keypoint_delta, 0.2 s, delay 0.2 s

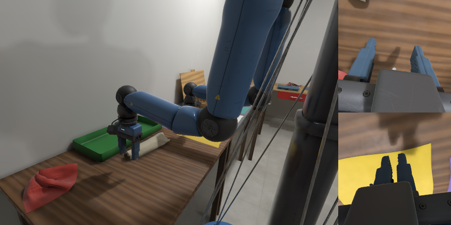R 119 397 907, 0 100 -1, -84 0 54, 12. L -138 370 591, 0 100 0, 84 0 -54, 56. Base. Camera 456, 1 32 95, 100 -4 0

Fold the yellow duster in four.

R543509487490500507510499494 L544490472496500502504501497 B500500500
